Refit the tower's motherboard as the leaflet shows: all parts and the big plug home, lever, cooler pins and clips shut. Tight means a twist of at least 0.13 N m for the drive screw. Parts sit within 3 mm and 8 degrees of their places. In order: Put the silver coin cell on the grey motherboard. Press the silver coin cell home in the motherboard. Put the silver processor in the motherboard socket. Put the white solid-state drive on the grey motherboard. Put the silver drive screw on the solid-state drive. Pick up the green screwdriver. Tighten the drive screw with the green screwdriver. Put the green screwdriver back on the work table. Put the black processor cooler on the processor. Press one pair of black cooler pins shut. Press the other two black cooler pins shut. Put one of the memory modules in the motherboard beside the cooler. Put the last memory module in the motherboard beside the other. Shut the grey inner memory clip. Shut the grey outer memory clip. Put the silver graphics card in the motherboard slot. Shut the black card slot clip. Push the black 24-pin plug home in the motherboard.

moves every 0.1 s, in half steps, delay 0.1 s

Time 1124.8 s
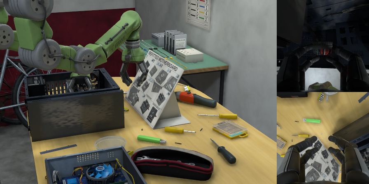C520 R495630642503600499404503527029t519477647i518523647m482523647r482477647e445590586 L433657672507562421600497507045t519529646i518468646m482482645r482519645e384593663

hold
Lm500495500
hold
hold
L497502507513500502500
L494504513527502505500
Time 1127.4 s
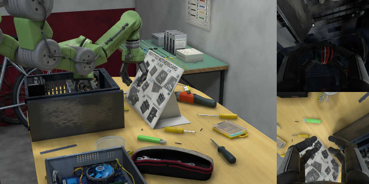C520 R495630642503600499404503527029t519477647i518523647m482523647r482477647e445590586 L435663682500595470600500502045t519529646i518468646m482488645r482513645e378599649

Lm500510497
Lm500510497r500494498
hold
Lm500508497
L502498500
L517502505500492498500
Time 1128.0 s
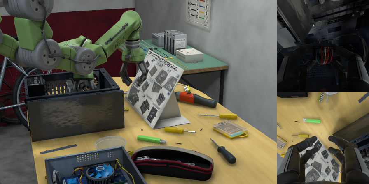C520 R495630642503600499404503527029t519477647i518523647m482523647r482477647e445590586 L435663682500595470600500502045t519529646i518468646m482491645r482510645e378599649

L532508511497484496500
L538510520495480497500
L535510526493478497500
L528510532491478495500
L522510535489480494500
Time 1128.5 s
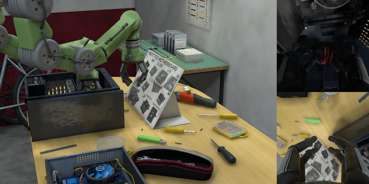C520 R495630642503600499404503526029t519477647i518523647m482523647r482477647e445590586 L442665685505595468599499513045t519529646i518468646m482490645r482510645e383599654

L513514538487484494500
L505514538484488493500
L502506524
L503498508497496496500
hold
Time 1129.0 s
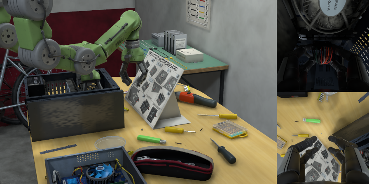C520 R495630642503600499404503526029t519477647i518523647m482523647r482477647e445590586 L445670695513590458596498526045t519529646i518468646m482489646r482509645e387598664

hold
hold
hold
hold
L506500497498494498500
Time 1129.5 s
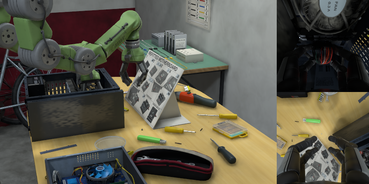C520 R495630642503600499404503527029t519477647i518523647m482523647r482477647e445590586 L445670695513590458596498527045t518529646i518468646m482489646r482509645e387598664

L506504497496490499500
L506506497
L506506497
L506506497
L504504497500498498500
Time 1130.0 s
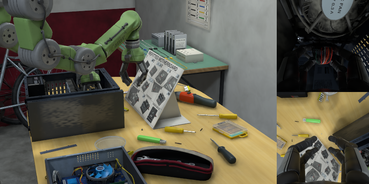C520 R495630642503600499404503527029t519477647i518523647m482523647r482477647e445590586 L445672695515589457595499530045t518529646i518468646m482489646r482509645e387599664

L504504497
L506504497
L505502495500498498500
L505500493
L507500493
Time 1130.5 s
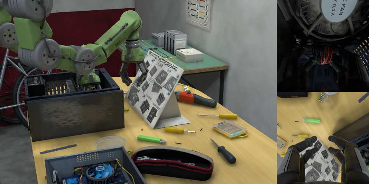C520 R495630642503600499404503527029t519477647i518523647m482523647r482477647e445590586 L445674695515589456595499530045t518529646i518468646m482489645r482509645e388599665

L507500495
L508498497
L508498499
L506500501
L504498501
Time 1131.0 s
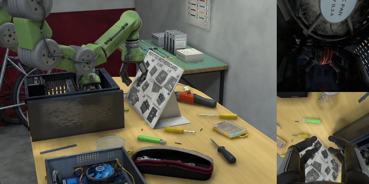C520 R495630642503600499404503527029t519477647i518523647m482523647r482477647e445590586 L445674695515589456595499530045t518527646i518466646m482489645r482508644e388599665

L502498502
L500500502
L500498500
L498498498
L499500496
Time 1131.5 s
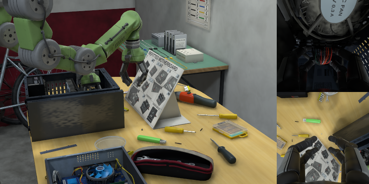C520 R495630642503600499404503527029t519477647i518523647m482523647r482477647e445590586 L445674695515589456595498530045t518528646i518467646m482489645r482508644e388599665

L499500494
L501498492
hold
L503500495
L504502497
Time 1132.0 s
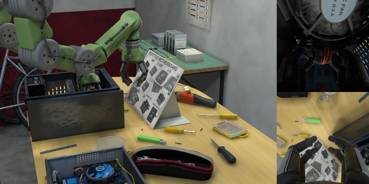C520 R495630642503600499404503527029t519477647i518523647m482523647r482477647e445590586 L445674695515589457595498530045t518528646i518467646m482489645r482508644e387600664

L502504498
hold
hold
hold
hold
L505502491
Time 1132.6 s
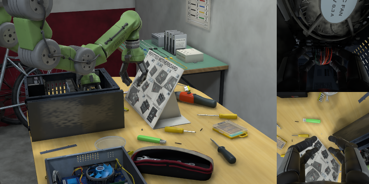C520 R495630642503600499404503527029t519477647i518523647m482523647r482477647e445590586 L445674695515589457595498530045t518528646i518467646m482489645r482508644e388599665

L506498489
L507498491
L509498494
L510498496
L508498501
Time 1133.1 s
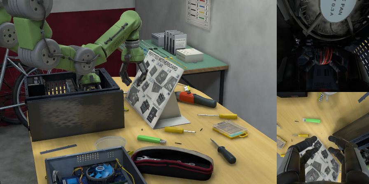C520 R494630642503600499404503526029t519477647i518523647m482523647r482477647e445590586 L445674695515589457595499530045t519527646i518466646m482489645r482507644e388599665

L507498503
L503498506
L501498506
L499498504
L496498501
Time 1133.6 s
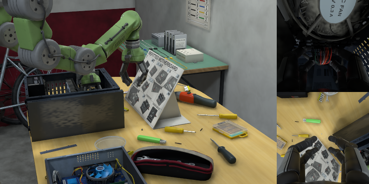C520 R495630642503600499404503527029t519477647i518523647m482523647r482477647e445590586 L445674695515589456595499530045t518527646i518466646m482489646r482507644e388599666

L494498499
L495498497
L497500492
L498498490
L500498490
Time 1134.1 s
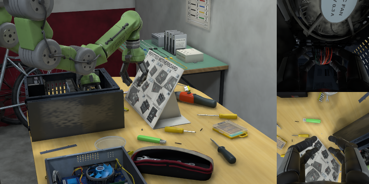C520 R495630642503600499404503527029t519477647i518523647m482523647r482477647e445590586 L445674695516589457595498530045t518528646i518467646m482489645r482508644e387600664

L503500491
L505500493
L507500495
L508500497
L508500499
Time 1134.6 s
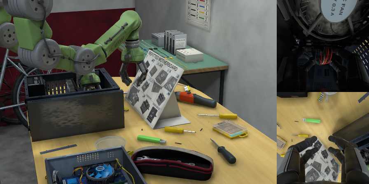C520 R494630642503600499404503526029t519477647i518523647m482523647r482477647e445590586 L445674695515589457595498530045t518528646i518466646m482489645r482508644e387600664

L506500501
L504500501
L505500503
L503498504
L500498502
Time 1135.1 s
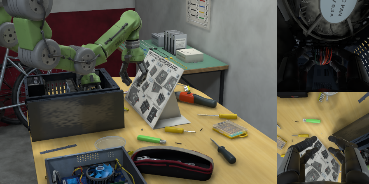C520 R495630642503600499404503527029t519477647i518523647m482523647r482477647e445590586 L445674695515589456595499530045t518527646i518466646m482489645r482507644e388599665

L498500500
L498500498
L497500496
L499500494
L501500492
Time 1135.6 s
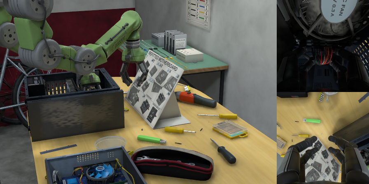C520 R495630642503600499404503527029t519477647i518523647m482523647r482477647e445590586 L445674695516589457595498530045t518528646i518467646m482489645r482508644e387600665

hold
L501500496
L504502497
hold
L502504498
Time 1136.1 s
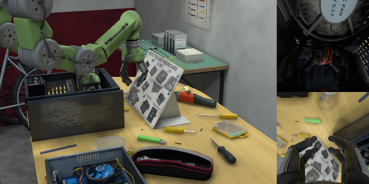C520 R495630642503600499404503526029t519477647i518523647m482523647r482477647e445590586 L445674695515589457595498530045t518528646i518466646m482489645r482508644e387600665

hold
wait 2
L502502498t500485495i500524494m500505498r500498499
L502500498t500501500i500501500m500501500r500500501
L499498496i500499500m500499500r500501500
Lt500501500i500499500m500499500r500502500
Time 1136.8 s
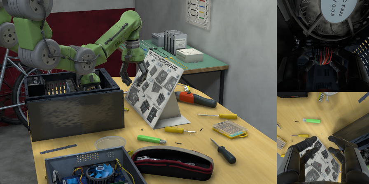C520 R495630642503600499404503527029t519477647i518523647m482523647r482477647e445590586 L445674695515589457595498530047t518528646i518466646m482488646r482508644e388599665

Lt500501500i500499501m500499500r500503500
L497496496t500502500i500499500m500498499r500503500
L497492496t500509500i500493500m500486499r500515501
L497488496t500510500i500491500m500476499r500522501
L500478498t500507500i500494500m500473499r500522501
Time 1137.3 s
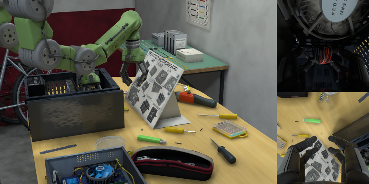C520 R495630642503600499404503527029t519477647i518523647m482523647r482477647e445590586 L445674695516589456595498531052t518531646i518463646m482485646r482511645e387600664

L500466498t500501500i500499500m500487500r500515501
L500456498t500497500i500503500m500497501
L500456498i500504500m500503501
L500470498500500500500i500505500
L500488498i500505500
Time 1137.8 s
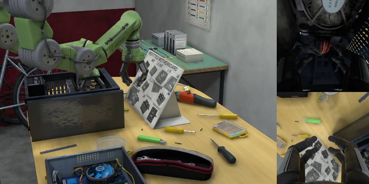C520 R495630642503600499404503527029t519477647i518523647m482523647r482477647e445590586 L445665695516589457595498531063t518537646i518458646m482462646r482535646e386598663

Li500505500
hold
hold
hold
L497496496513500504500t500495500i500505500m500505500r500495500
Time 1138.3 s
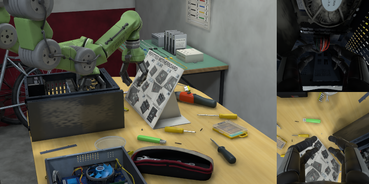C520 R495630642503600499404503527029t519477647i518523647m482523647r482477647e445590586 L445663695516589457595498531056t518536646i518464646m482464646r482535646e386598663

L497494496526502508500
L499492496530502509500i500505500m500505500r500495500
L499494494528500511500t500496500i500505500m500505500r500495500
L497494496528500511500t500496500i500505500m500505500r500495500
L498494498530502509500t500496500i500505500m500505500r500495500
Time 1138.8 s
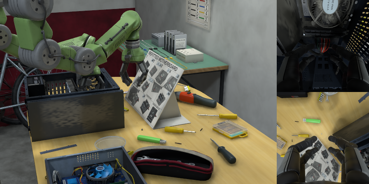C520 R495630642503600499404503527029t519477647i518523647m482523647r482477647e445590586 L445663695509597478595498530044t518530646i518470646m482470646r482529647e384599656

L497496496530502509500t500496500i500505500m500505500r500495500
L497494496528502509500t500496500i500505500m500505500r500495500
L497494496528500511500t500496500i500505500m500504500r500495500
L497494496530500511500t500496500i500505500m500504500r500495500
L497496496530502509500t500496500i500504500m500504500r500495500
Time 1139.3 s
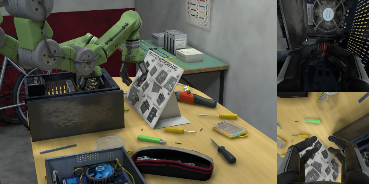C520 R495630642503600499404503527029t519477647i518523647m482523647r482477647e445590586 L444661696499600506596499529031t518524646i518477646m482477646r482522646e381601648

L497496496530502509500t500496500i500504500m500504500r500495500
L497496496528500511500t500496500i500504500m500504500r500495500
L498498498528500509500t500496500i500504500m500504500r500495500
L496506501526502508500t500496500i500504500m500504500r500495500
L495514505521502506500t500496500i500504500m500504500r500495500
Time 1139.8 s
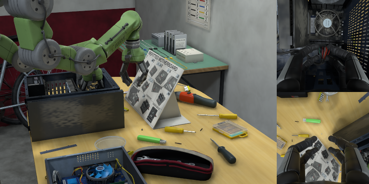C520 R495630642503600499404503527029t519477647i518523647m482523647r482477647e445590586 L444661696492595530596500528020t518518646i518483646m482482646r482516647e379602643

L495520507513500504500t500496500i500504500m500504500r500495500
L495520507t500496500i500505500m500504500r500495500
L493522509t500496500i500505500m500500501r500496500
L492530512t500496500i500505500m500500501r500496500
L490538514t500496500i500505500m500500501
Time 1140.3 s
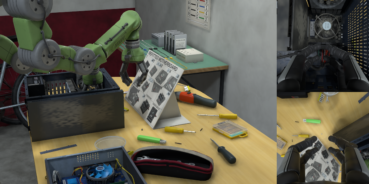C520 R495629641503600499404503527029t519477647i518523647m482523647r482477647e445590586 L443663697490591539596499527006t518512646i518490646m482483646r482509646e379604642

L489546518t500496500i500505500m500500501r500496500
L485552519t500496501i500504500m500499501r500497501
L483556519t500496501i500503500m500498502
L481560522m500497502
L479560522t500497498i500505498m500500502r500502501
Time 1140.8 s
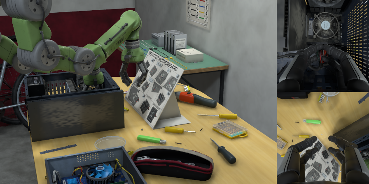C520 R495629640503600500404503527029t519477647i518523647m482523647r482477647e445590586 L444665698491592538596498527000t518507648i518493647m482477644r482504644e381604643

L477558520t500496497i500507496m500504501r500501501
L477554520i500507497m500505502
L477552520m500504503
hold
hold
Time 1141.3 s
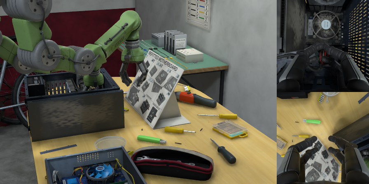C520 R495629641503600500404503527029t519477647i518523647m482523647r482477647e445590586 L444666699491592537596499528000t518506646i518494647m482477641r482504641e381604643

hold
L479518506507502507500t500497499i500505498
L479488494t500505500i500497499m500500505r500508505
L486466490t500518501i500483501m500493503r500520506
L494446487502504502500t500520500i500474500m500489501r500527503
L497422482496502499500t500521500i500476500r500522501
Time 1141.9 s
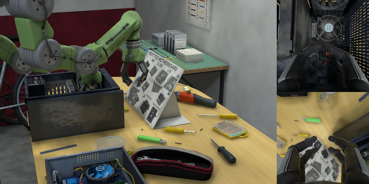C520 R495630644503600499404503526029t519477647i518523647m482523647r482477647e445590587 L441662699488591539596501527015t518517647i518486647m482475646r482515647e378604642

L497402482489500498500m500494500
L494396491485500497500
L492398501483500497500i500498500
L487400508483500497500
L484408511483500497500
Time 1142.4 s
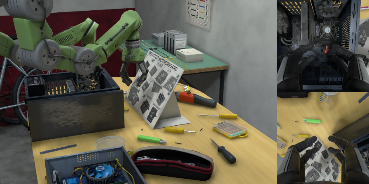C520 R495629642503600499404503527029t519477647i518523647m482523647r482477647e445590586 L440638695492595530597500526050t518533647i518467647m482467646r482533647e379596642

L487442506
hold
L497496496
hold
L500498498498500500500
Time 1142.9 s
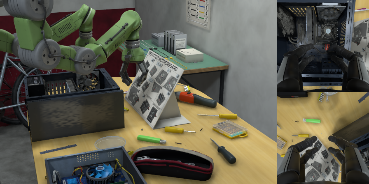C520 R495630642503600499404503527029t519477647i518523647m482523647r482477647e445590586 L438626697493597523597501526050t518533647i518467647m482467646r482533647e380589644

hold
L498500500
hold
hold
hold
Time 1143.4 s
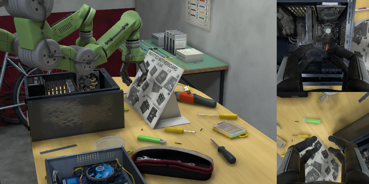C520 R495630642503600499404503527029t519477647i518523647m482523647r482477647e445590586 L438626697493597522597501526050t518533647i518467647m482467646r482533647e380588645

hold
hold
hold
hold
hold
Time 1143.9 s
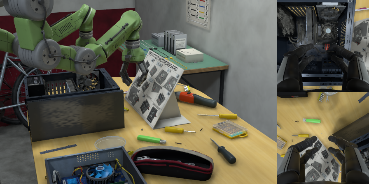C520 R495630642503600499404503527029t519477647i518523647m482523647r482477647e445590586 L438626697493597522597501526050t518533647i518467647m482467646r482533647e380588645

hold
hold
hold
hold
hold
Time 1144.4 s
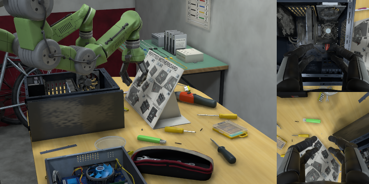C520 R495630642503600499404503527029t519477647i518523647m482523647r482477647e445590586 L438626697493597522597501526050t518533647i518467647m482467646r482533647e380588645

done
